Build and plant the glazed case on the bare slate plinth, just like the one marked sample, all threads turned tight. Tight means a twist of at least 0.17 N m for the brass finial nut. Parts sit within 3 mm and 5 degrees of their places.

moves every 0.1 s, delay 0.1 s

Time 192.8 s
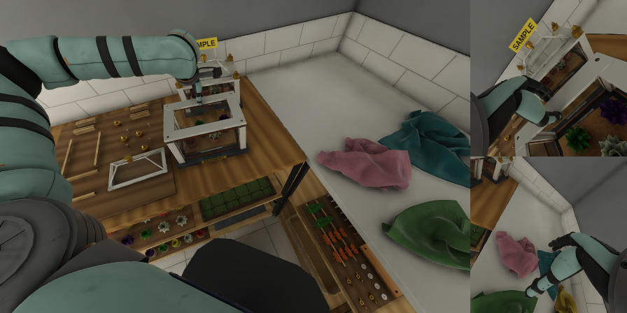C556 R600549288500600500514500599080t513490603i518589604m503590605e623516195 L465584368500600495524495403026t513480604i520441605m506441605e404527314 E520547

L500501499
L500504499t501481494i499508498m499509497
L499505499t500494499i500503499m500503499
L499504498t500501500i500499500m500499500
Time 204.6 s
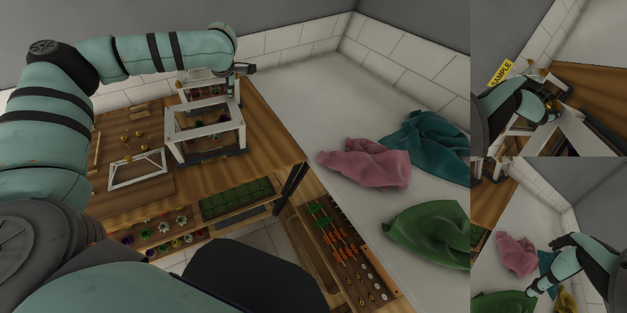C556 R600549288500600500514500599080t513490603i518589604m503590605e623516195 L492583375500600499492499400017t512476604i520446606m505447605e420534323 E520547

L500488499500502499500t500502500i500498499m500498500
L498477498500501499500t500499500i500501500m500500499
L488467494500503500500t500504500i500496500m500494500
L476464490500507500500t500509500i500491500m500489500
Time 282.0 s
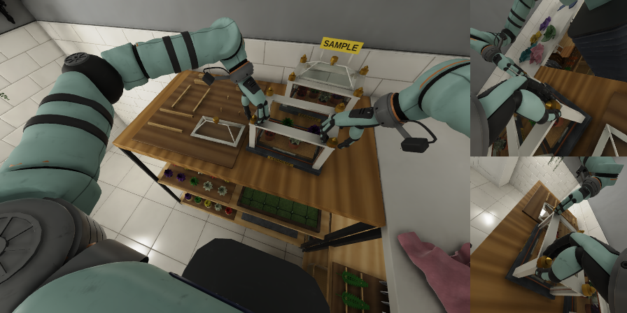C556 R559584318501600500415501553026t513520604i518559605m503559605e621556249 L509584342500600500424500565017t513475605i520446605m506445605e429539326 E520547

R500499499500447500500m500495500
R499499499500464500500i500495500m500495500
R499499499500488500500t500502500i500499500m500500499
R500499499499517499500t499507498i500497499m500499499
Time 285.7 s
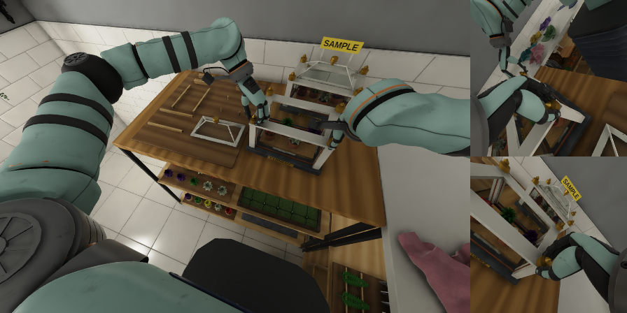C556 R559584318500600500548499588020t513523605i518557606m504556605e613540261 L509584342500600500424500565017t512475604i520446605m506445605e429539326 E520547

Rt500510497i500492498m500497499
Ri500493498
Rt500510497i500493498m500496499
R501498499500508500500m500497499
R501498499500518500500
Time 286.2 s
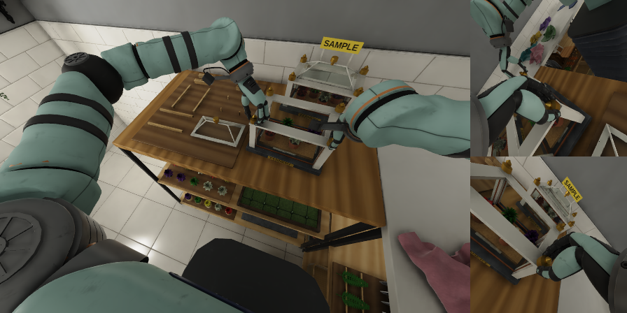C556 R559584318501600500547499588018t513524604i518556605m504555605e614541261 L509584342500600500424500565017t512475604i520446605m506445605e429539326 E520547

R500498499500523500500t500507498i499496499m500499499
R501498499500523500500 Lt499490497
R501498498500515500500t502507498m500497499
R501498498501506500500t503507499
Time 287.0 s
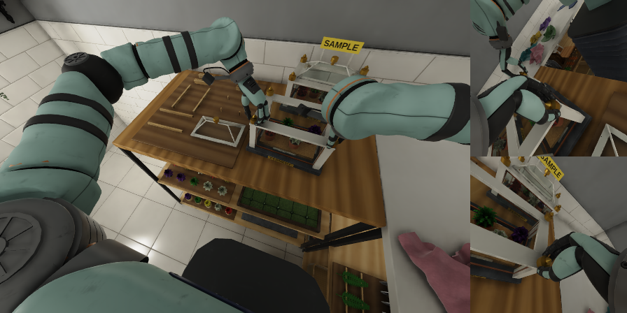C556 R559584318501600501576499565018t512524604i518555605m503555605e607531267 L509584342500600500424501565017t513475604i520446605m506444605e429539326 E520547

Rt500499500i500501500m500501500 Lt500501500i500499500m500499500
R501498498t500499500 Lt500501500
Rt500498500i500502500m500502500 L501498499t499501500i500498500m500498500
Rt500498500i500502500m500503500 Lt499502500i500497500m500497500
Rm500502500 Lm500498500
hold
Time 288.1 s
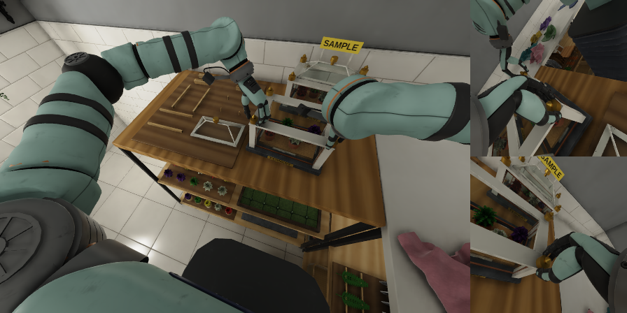C556 R559584318501600500575500566025t512521604i518559605m503559605e606531267 L510584342500600500424500565024t513479605i520443605m506441605e429539326 E520547

R501499497500449501500t500504500i500495500m500496500 L499498498501449501500t500494500i500499500m500504500
R502499497501448500500 L500499497500448500500e479474489
R502499499502465500500t500504500i500500499m500501500 L500498498500465498500m500504501
R501499499501486500500t500503500i500500499 L499498499500487498500t501496499m499500500
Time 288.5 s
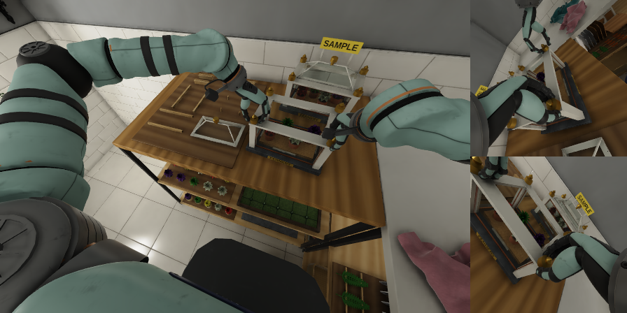C556 R558584317500600499515501599022t513523604i518558606m503557605e618548255 L509584343498600500400498500021t512476605i520442605m506444605e418531322 E520547

Rt500503500 L499499499500497499500t503485495i499506499m499505498
Rt500501500i500496500m500499500 Lt503478492i498509498m499508496
R500499499500505500500t501509497i500492498m500495499 L500498499500505500500t502483494i499507499
R500499499500510500500t501511497i500491498 L501498498500511500500t502482493i499508498m500509496
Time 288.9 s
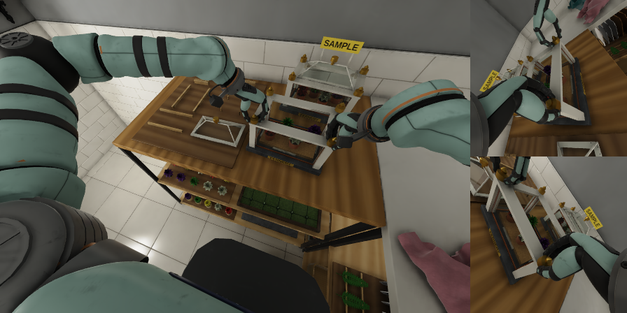C556 R559584317501600500503500600021t512525604i518558605m503559605e620549252 L509584342500600500401500488017t513474604i520443605m505444605e417529321 E520547

R500498499500513500500t501511497i499491498m500495499 L501498498500513500500t502481493
R500498499501514500500t502513496i499491498m501495499 L501498498500513500500t502478491i499510497m500510496
R501498499501513500500t503516495i499489497m501495499 L501498498500514500500t501476490i498511497m500511496
R501498498500513500500t504518493i499489496m501495498 L501498497500514500500t501475489m500512495
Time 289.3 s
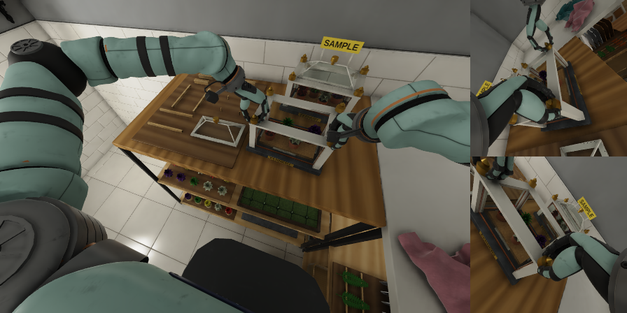C556 R559584317501600500521500598017t511526604i518555605m503556605e618547255 L509584342500600500400500506016t514474604i520444605m505445604e418532321 E520547

R501498498500514500500t505520492i499487495m500494497 L501498497501513500500
R501498498500514500500t505522491i498485495m500493497 L501498497501513500500
R501498498500513500500t506525489i498483494m500492497 L501498497500514500500
R502498498500513500500t507525489 L501498497500514501500
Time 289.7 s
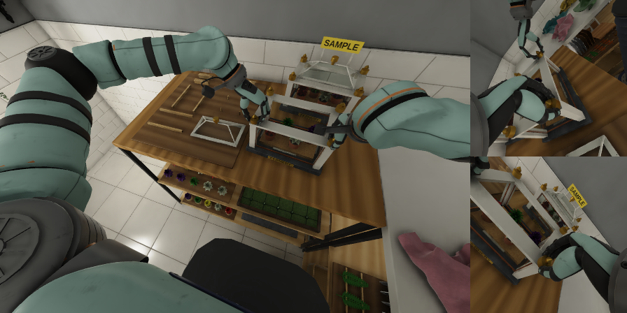C556 R559584317500600500541500591016t510527603i519555605m503555604e615543259 L509584342501600500404501526016t514473604i519444605m504445605e420535323 E520547

R501498498500513500500 L501498497500513501500
R501498498500514500500t508524489m500494498 L501498497500513500500t499475489
R501498498500514500500 L501498497500514500500
R501498498500513500500 L501498497500514500500e514500504
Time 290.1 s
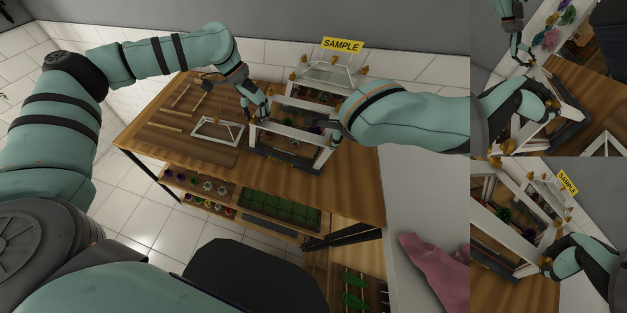C556 R559584317500600500558500581015t509527603i518555605m503554604e611538263 L509584342501600500411501545016t515473604i519444605m504445605e424537324 E520547

R501498498500513500500t510524490 L501498497501514500500
R501498497500514500500t509521492i499486495m501495498 L500498497501513501500t498479492i500510497m500510496
R501497497500509500500t504509497i499494498m500498499 L500498497500509501500t499491497i500504499m500504498
R501497498500503500500t500499500i499500500m500501500e498502502 L500497497t500501500i500499500m500499500
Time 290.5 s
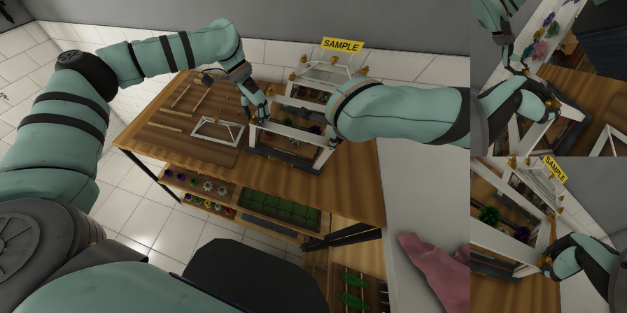C556 R559584317500600500574500568015t509527603i518555605m503554604e607532266 L509584342501600500422500563016t515473604i519444605m504445605e428538325 E520547

Rt500499500i499501500 Lt500501500
Rt500499500i500502500m500502500 Lt500501500i499498500m500498500
Rt500499500i500502500m500503500 Lt500501500i500497500m500498500
Rt500498500i500502500 Lt500502500m500497500
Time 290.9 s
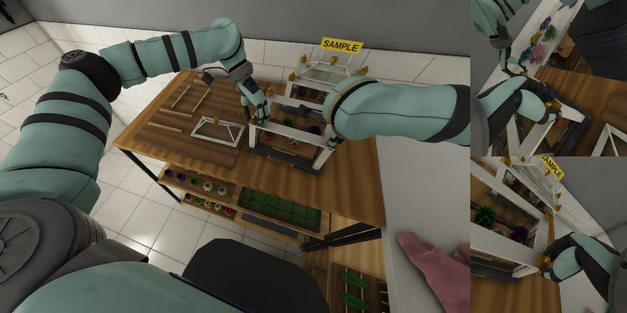C556 R559584317500600500575500566019t508525603i518558605m503556604e607532267 L509584342500600500424500565021t515476604i519442605m504443605e429538326 E520547

Rm500501500 Li500499500m500498500
Li500502500m501500500
Rt502497500m500500501 Lt499503500i500502500
Rt503497501i500499500m500501501 Li500501500m501500500
Rt504497501 Li501499500
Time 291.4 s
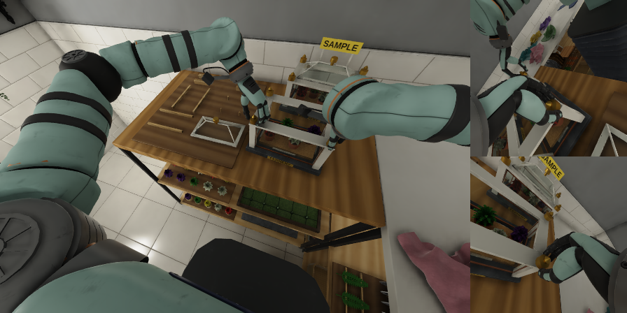C556 R559584317500600500575500566024t509522603i518559605m503558605e607532267 L509584342500600500424500565024t514479604i519442605m505442605e429538326 E520547

Lt499501500
hold
hold
R499499499 L501499499
R498499500500499500500 L501499500500499500500
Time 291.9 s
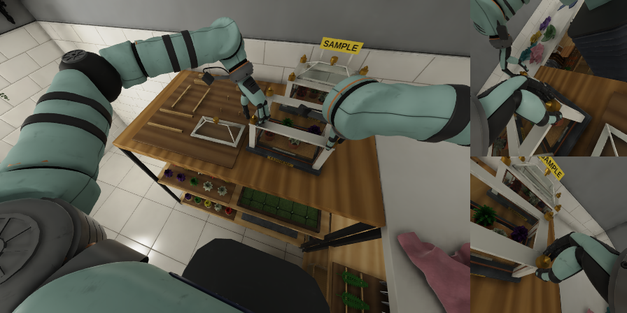C556 R559584317500600500575500566026t512520604i518559605m503558605e607532267 L509584342500600500424500565026t513480604i520441605m505441605e429538326 E520547

R498499500500482500500 L500499500500482500500
R499499499500460500500t500502500i500499500m500498500 L500499499501460500500t499498500i500501500m500501500
R501499497500449500500t500505500i500496500m500495500 L499498498501449500500t499495500i500506500m500504500
R502499497500448500500i500496500 L499498498500447500500i500509500
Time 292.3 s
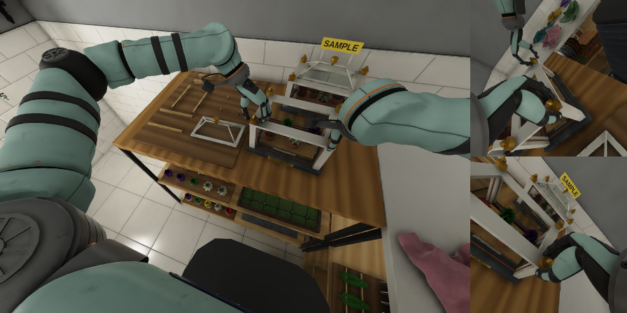C556 R558584317500600499544501590025t512521604i518558605m503558605e612540262 L510584342499600500405499530025t513479604i520442605m505442605e423536324 E520547

R501498498501464500500t500505500i500501500m501500500 L500498498500464499500t500495500i500498500m500504500
R500499499502486501500t500504500 Lt500501500m500504500
R499499500501497501500t500502500 L499499500500498499500i499495500m500504501
Rt501508497i499492498m500494498 Lt502496499i499502500m500501500
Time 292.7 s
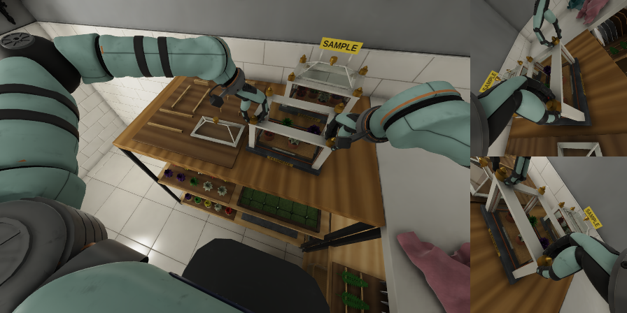C556 R559584317500600501503499600021t512525605i518559605m504557606e619550253 L509584343500600500401500489021t511478605i520441605m505446605e417529321 E520547

R500498499500505500500t503520492i499484496m500490497 L499499499500505500500t502483495i499510498m500506497
R500499499500511500500t504530485i499478492m500487495 L499499498500510500500t503472490i498515496m500511494
R500498499500513500500t504529487 L500499498500513500500t504469486i498515495m499515492
R500498499500513500500t503526489i499483494m500490496 L500498498500514500500t503476490i498512496m499512494
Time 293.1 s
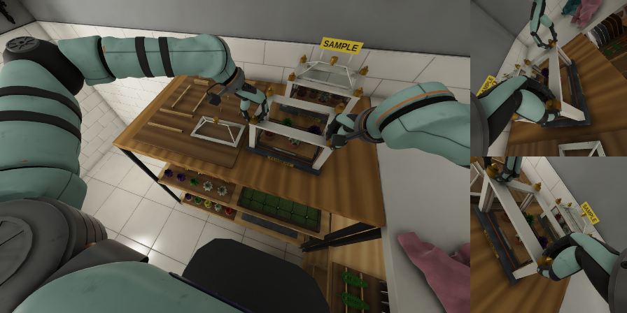C556 R559584317500600500513500599015t512527604i518555605m503555605e619549253 L509584343500600500400500499016t512474604i520444605m505446605e417531321 E520547

R501498499500513500500t504528487i498482493m501489496 L500498498500513500500t502481493i499511497m500510496
R501498498500514500500e493497510 L501498498501513500500t502480492i499512496
R501498498500514500500t506529486 L501498497501513500500t501480492m501510496e509503504
R502498498500513500500m500488495 L500498496500514500500t500477490i499514496m500512495
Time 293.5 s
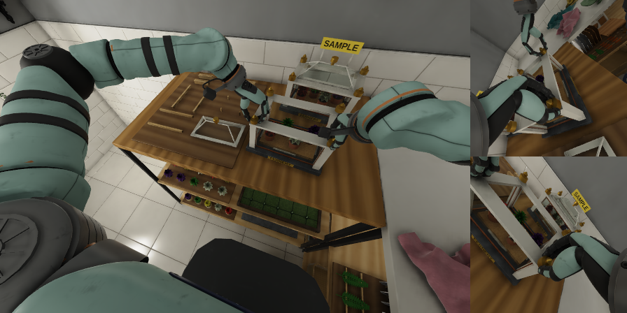C556 R559584317500600500533500594015t510526604i518554605m504556605e616547257 L509584342501600500402500519015t514473604i519444605m505447605e419534322 E520547

R502498497500513500500 L500498497500514500500t501474488i499516495m500513494
R502498497500514500500 L500498496500513501500t501473487m500514493
R502498497500514500500 L500498496500513501500
R502498497500514500500 L500498496500514500500
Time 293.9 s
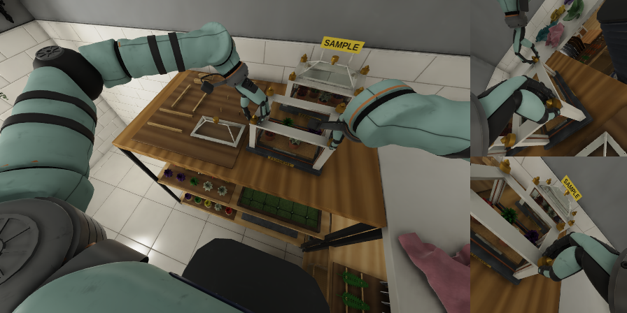C556 R558584317500600500552500586015t511526604i518554605m504555605e613542261 L509584342501600500408501538015t513473604i521444605m505446605e422535323 E520547

R502498497500514499500 L500498496501514500500
R502498496500514499500 L500498496501514501500
R502498496500514500500 L499498496500514501500
R502498496500513500500t506525490i499485495m500490496 L499498495500513501500t501477490i497514495m499513494
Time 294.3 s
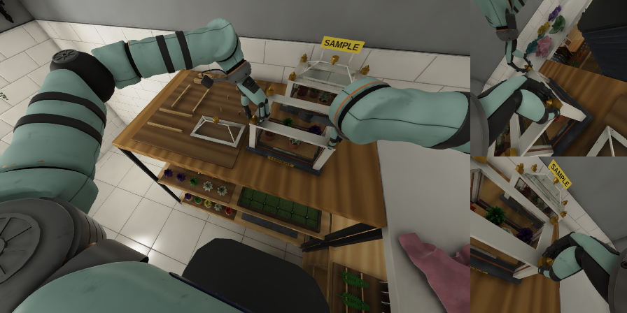C556 R558584317501600500568499573015t511526604i518554605m504555605e609536264 L510584342501600500418501557015t513473604i521444605m505446605e426537324 E520547

R502498496500509500500t503511497i500494498m500496499 L499498495501509501500t500490497i499506499m500506498
R502497496t500499500i500501500m500501500 Lt500501500i501500500m501500500
Lt500501500i501499500m501499500
Rt500499500i499501500m500502500 Lt500501500i500498500m501498500
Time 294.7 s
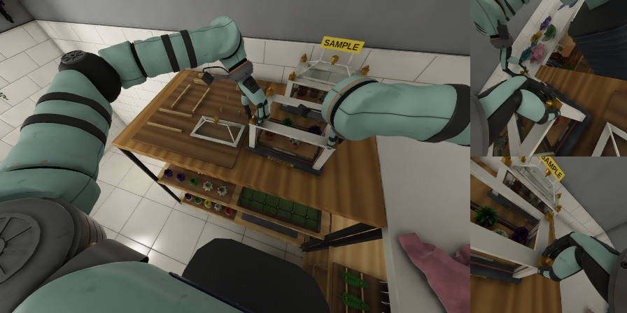C556 R559584317500600500575499566019t511524604i519556605m503556605e607532266 L509584342501600500424500565018t513475604i521443605m505445605e428538325 E520547

Rt500499500i499501500m500503500 Lt500501500i500497500m500498500
Rt500497500i499502500m500504500 Lt501502500i500496500m500497500
Rt500497499i499501499m500502500 Lt501502499i500499500m500497499
Lm500497499
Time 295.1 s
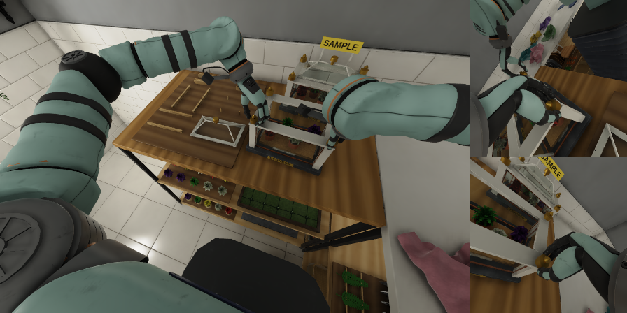C556 R559584317500600500576499565024t511522604i518559605m503559605e607532267 L509584342500600500424500565024t513478604i521440605m505442606e429538326 E520547

Rt500499500 Lm500499500
Lt500502500
Lt499502501i499500500
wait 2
R499499499 L500498500
R499499500500496500500 L501499501500497500500
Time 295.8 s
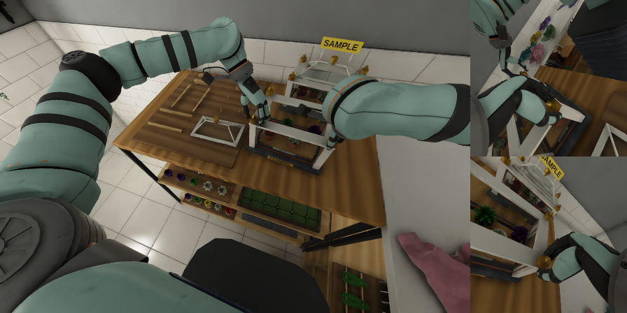C556 R559584317500600500576500565026t510521604i517559604m503560605e607532267 L509584342500600500424500565027t513480604i520440605m505441605e429538326 E520547

R499499500500477500500 L501499500500477500500
R499499499500457500500t502502501i500500501m500497500e528547475 L500499499500456500500t500497500i500503500m500503500e472486490
R500499497500448500500t502504501i500494501m500495500 L499499498500448500500t500495500i500505500m500505500
R502499497501450500500t502504500i500491501m500495500 L499499498500450500500t500495500i500505500m500505500
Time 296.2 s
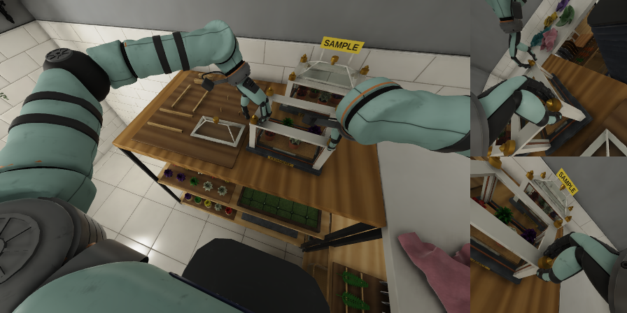C556 R558584317500600499549500587025t511521604i517559605m503559605e613542261 L510584342500600500407500535026t513480604i520441605m505441605e423535323 E520547

R502498499501469500500t501505500i500498500m500500499 L499498499500469499500t500495500i500499500m500505500
R500499500501489500500t501504499i500496499m500498499 Lt500501500i500501500m500501500
Rt501513496i500490496m500495498 Lt502488497i499506499m500505498
R499499499500501501500t503524490i499483494m501491497 Lt503478491i498512496m499509495
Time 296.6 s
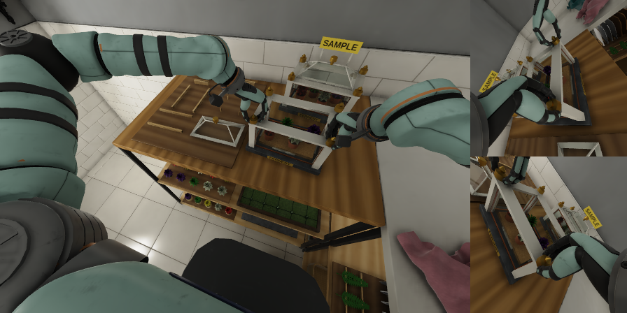C556 R559584318501600501503499600020t512524605i518558606m503557605e619552253 L509584343500600500401500489020t512477605i520443605m505446606e416528321 E520547

R499499498500506501500t504531485i499479492m501490496 L500499498500505500500i498512496m499510495
R500498498500511500500t504530486i499481493 L500498498500511500500t502479492i498514496m499511496
R500498499500513500500i499480492m501490496 L500498498500513500500t503477491i498514496m500511496
R500498499500513500500 L500498498501514500500t502476490i498516495
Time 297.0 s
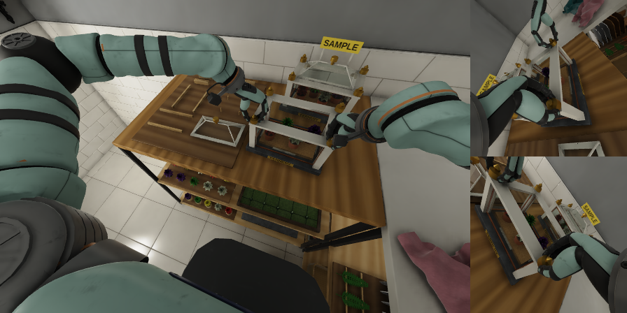C556 R559584317500600500514500599015t511527604i518555605m503555605e618550254 L509584342500600500400500499015t513474604i520444605m504447605e418531321 E520547

R501498499500513500500t507529486i498481493m500489496 L500498497501514500500t502474489i498517494m500512495
R501498499500514500500 L500498497500514500500t501472487i498519493m500513494
R501498498500514500500 L500498496500514500500t500472487
R500498498500514500500 L500499496500514501500t498472487
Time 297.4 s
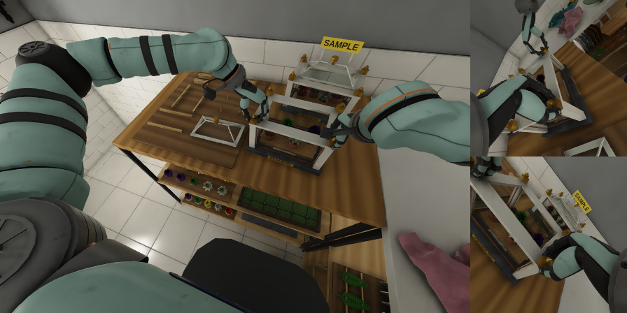C556 R559584317500600500532500595015t509527604i518555605m503554604e616547257 L509584343501600500402501517015t516474604i520444606m504449605e419533322 E520547

R500498498500514499500 L499498496500514501500m500511494
R501498498500513499500t511529486 L499498495500514500500
R501498498500513500500 L499498495500514500500e511503504
R500498498500514500500 L500498495500514501500t495473487
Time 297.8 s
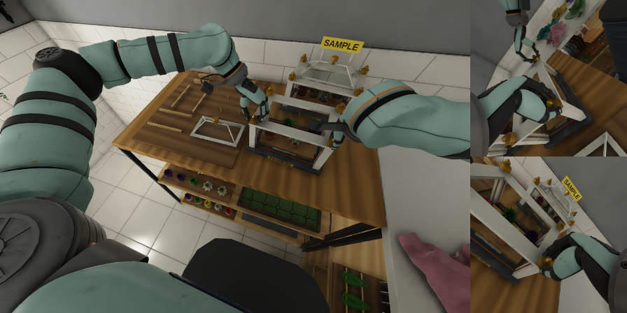C556 R559584317500600500550500586014t507527604i518555605m503554604e613542261 L509584342501600500407501537013t518473604i521444606m503450604e422536323 E520547

R500498498500514500500 L500498495500515501500
R500498497500514500500t514529485 L499498495500515501500t492473487
R500498497500514500500e490492509 L499498495500515501500
R500497497500513500500t512522491i499486495m501494497 L499498495500514501500t496480492i498515495m502508496
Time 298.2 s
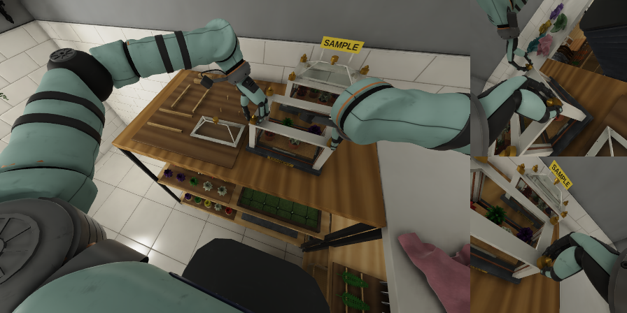C556 R559584317500600500567500574013t506528603i518554605m503553604e609536264 L509584342501600500416501555012t520472604i521444606m502451604e426537324 E520547

R500497497500508500500t504508499i499495499m500499500 L499498495500509501500t497493498i499505499m501502499
Rt500499500i499500500m500502500 Lt500501500i500499500m500499500
Rt500498500i499501500m500503500 L498498494t498501500i500499500m500498500
Rt501498500i499501500m500503500 Lt498502500i500498500m500497500
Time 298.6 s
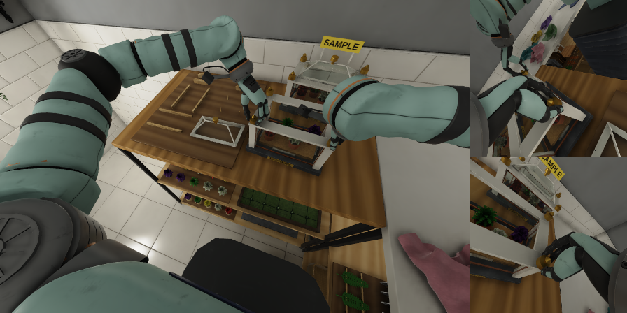C556 R559584317500600500576500566014t505527603i519555605m503553604e607533266 L509584342500600500424501565013t521473604i521443606m502451604e429538325 E520547

Rt501497500i499501499m500504500 Lt498502500i500498500m500497500
Rt502494501i499504500m500505501 L498498496t498505500i500496500m500494500
Rt504494501i499504500m500503501 Lt495506500i500498500m502494500
Rt505496501i500504500 Lt495504500i499500499m502494500
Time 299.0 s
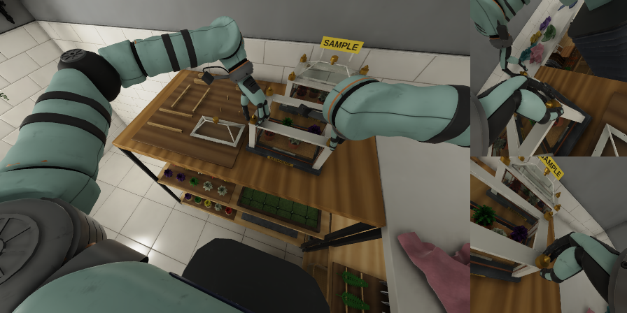C556 R559584317500600500576500565021t506524603i518559605m503557604e607533267 L509584342500600500424500565021t520476604i521440606m502446605e429538326 E520547

Rt505498501i500502500 Lt495502501m503496501
Rt504499500i500499500 Lm502499501
Ri500497500m500501500 Lt498500500i500501500
hold
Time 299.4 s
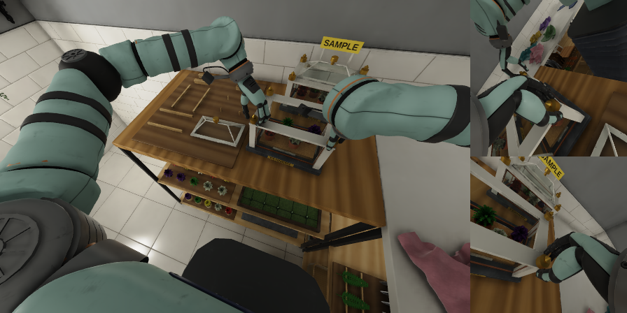C556 R559584317500600500576500565028t511519605i518562605m503559605e607533267 L509584342500600500424500565028t514481605i520440605m505440605e429538326 E520547

Lt499500500
hold
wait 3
L501499499
hold
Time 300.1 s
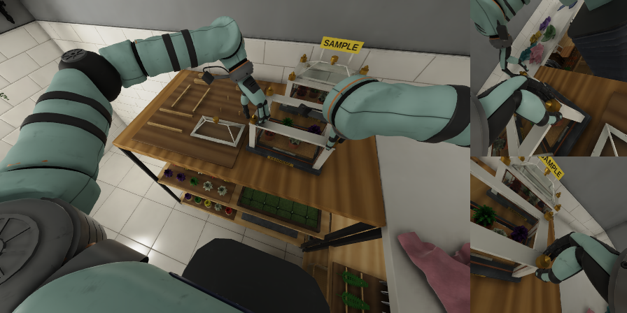C556 R559584317500600500576500565027t512519604i518559605m503559605e607533267 L509584342500600500424500565027t513481605i520441605m505441606e429538326 E520547

hold
hold
R499499500 L501499499
R498499500500496500500 L501499500501496500500
R498499500500477500500 L501499500501477500500m500500499
